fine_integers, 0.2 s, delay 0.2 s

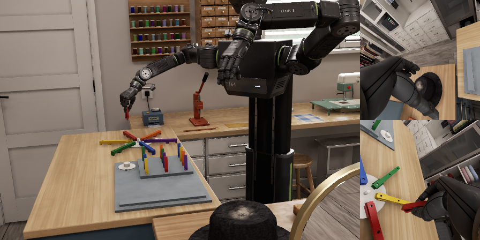R 263 -586 157, 15 -21 -97, 98 15 12, 1, tips 13 30 104, 13 49 105, 6 38 53, -9 36 48, -18 35 43. L 538 183 395, 0 0 -100, -100 0 0, 81, tips 13 10 103, 18 -89 104, 3 -90 105, -11 -90 102, -24 -88 86. Base. Camera 1495 783 557, -74 -62 -24, -63 77 -4
26301,-58582,15695,18939,21808,-874,126,1267,2976,10433,1321,4934,10529,572,3789,5252,-890,3600,4754,-1840,3505,4276,53784,18320,39532,22209,-22207,-23,8060,1264,1035,10330,1773,-8904,10425,333,-8953,10525,-1054,-9012,10210,-2366,-8788,8574,0,0,0

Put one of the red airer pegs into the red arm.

21014,-66446,10184,24035,16159,-1886,0,1431,4153,10045,1517,3755,10120,564,3786,5318,-906,3615,4743,-1811,3505,4263,53825,18298,39509,22205,-22201,-29,8060,1263,1035,10330,1774,-8904,10425,333,-8953,10525,-1054,-9011,10210,-2366,-8787,8574,5,0,-3
